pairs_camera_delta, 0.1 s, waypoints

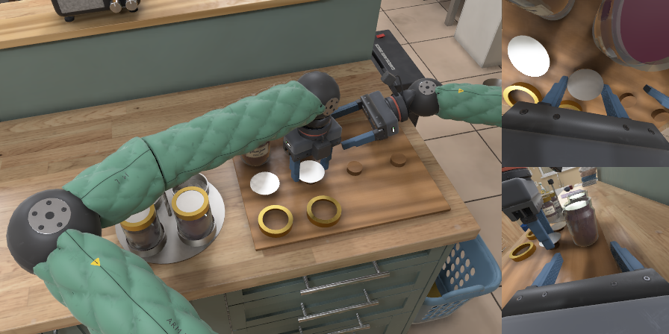R 209 -88 1082, -93 35 9, -21 -73 65, 90. L 130 5 1011, 4 66 75, 90 -35 26, 63. Camera 811, -5 -66 -75

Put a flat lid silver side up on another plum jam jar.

R: position x=+1 y=+0 z=+0 rotation rx=+0.4 ry=+0.2 rz=+0.2 | L: position x=-3 y=-47 z=-47 rotation rx=+0.2 ry=+0.3 rz=+0.5 grip=-5
